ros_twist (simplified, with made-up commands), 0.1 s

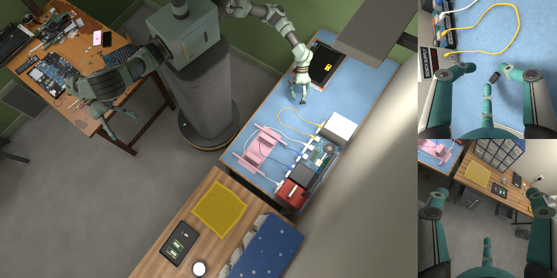R 203 -513 453, 78 4 -63, 11 -99 8, 142, tips 0 -82 147, 71 41 147, -71 41 147. L 529 362 65, 56 -41 -72, -80 -49 -34, 47, tips 0 31 147, 28 -16 147, -27 -16 147. Base. Camera 800 -374 1379, -31 12 -94, 63 77 -11

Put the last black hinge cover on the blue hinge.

right_twist: {linear: {x: 0.000, y: 0.000, z: 0.000}, angular: {x: 0.00, y: 0.00, z: 0.00}}
right_gripper: {position: 0.142}
right_thumb: {thumb_x: 0.000, thumb_y: 0.000, thumb_z: 0.000}
right_index: {index_x: 0.000, index_y: 0.000, index_z: 0.000}
right_middle: {middle_x: 0.000, middle_y: 0.000, middle_z: 0.000}
left_twist: {linear: {x: 0.037, y: 0.015, z: -0.050}, angular: {x: 0.00, y: 0.00, z: 0.00}}
left_gripper: {position: 0.047}
left_thumb: {thumb_x: 0.000, thumb_y: 0.000, thumb_z: 0.000}
left_index: {index_x: 0.000, index_y: 0.000, index_z: 0.000}
left_middle: {middle_x: 0.000, middle_y: 0.000, middle_z: 0.000}
cmd_vel: {linear: {x: 0.000, y: 0.000}, angular: {z: 0.00}}
